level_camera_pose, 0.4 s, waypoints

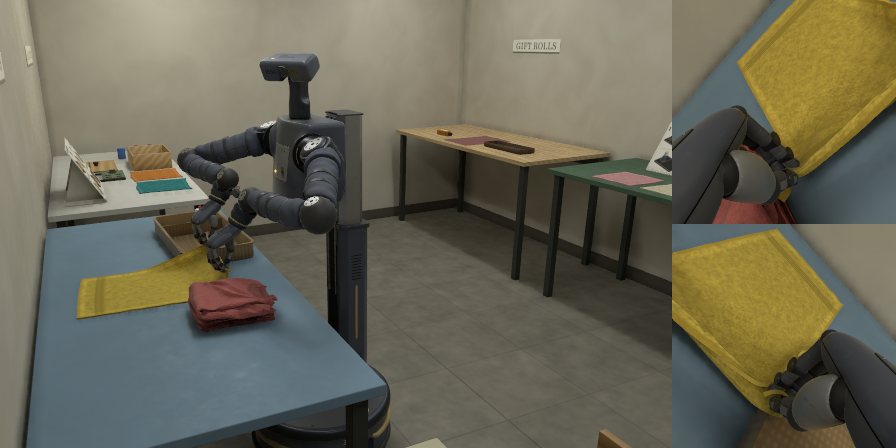R -435 633 1853, 4 100 2, -82 5 -57, 0, tips 14 39 124, 22 51 126, 3 50 126, -12 47 122, -28 48 109. L -343 634 1637, 6 100 1, 97 -6 23, 0, tips 14 -40 125, 22 -52 126, 5 -53 126, -12 -47 122, -27 -49 109. Base. Camera 724, 0 30 96, 100 1 0
R391658713504600502418505443000t500500500i500500500m500500500r500500500l500500500 L414658659506600501597494523000t500500500i500500500m500500500r500500500l500500500 B500500500

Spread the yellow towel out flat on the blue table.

R394658710504600502416505446000t506539478i497477488m503486492 L416658655510600502597490522000t507460477i497523488m500513493
